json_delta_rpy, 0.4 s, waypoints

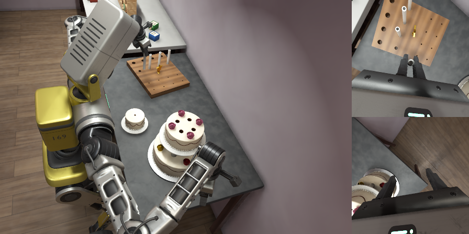R 358 -403 269, 12 -8 -99, -58 -82 0, 80. L 398 455 215, 33 12 -94, 33 -94 0, 14. Base. Camera 24 -689 1062, 33 58 -74, 93 -35 14

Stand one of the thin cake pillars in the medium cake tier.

{"right": {"position": {"x": 0.1, "y": 0.0, "z": 0.0}}, "left": {"position": {"x": 9.3, "y": -139.1, "z": 62.8}, "rotation": {"roll": -0.3, "pitch": 0.0, "yaw": -11.4}, "grip": 0.07}}
